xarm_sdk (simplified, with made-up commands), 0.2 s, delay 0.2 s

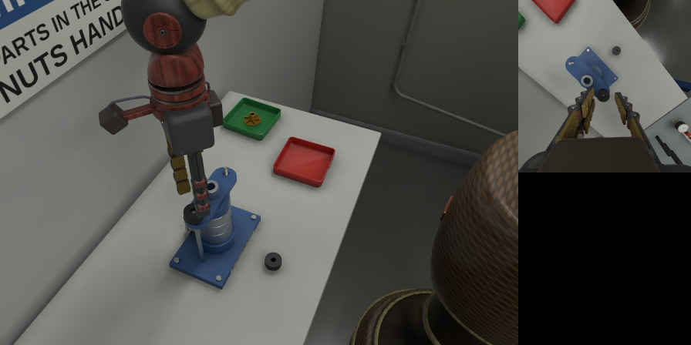R 527 428 210, 0 0 -100, -85 52 0, 43. Camera 229 692 670, 39 -56 -73, -82 -57 0
arm.set_servo_cartesian([526.9, 427.6, 209.5, 179.9, 0.0, -121.3])
arm.set_gripper_position(277)

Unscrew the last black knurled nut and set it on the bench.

arm.set_servo_cartesian([534.3, 431.8, 173.0, 179.6, 0.6, -127.3])
